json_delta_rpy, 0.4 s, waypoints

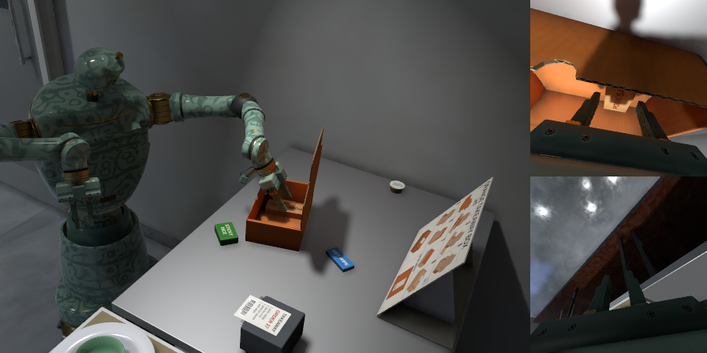R 514 -174 94, 37 -9 -93, 22 97 -1, 26. L 664 421 47, 39 35 -85, -67 74 0, 63. Base. Camera 1673 -431 980, -67 51 -54, 57 82 6

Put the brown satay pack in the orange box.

{"right": {"position": {"x": -0.6, "y": -0.2, "z": 0.6}}, "left": {"position": {"x": 1.6, "y": -23.4, "z": 78.2}, "rotation": {"roll": -0.8, "pitch": 2.0, "yaw": -5.8}}}
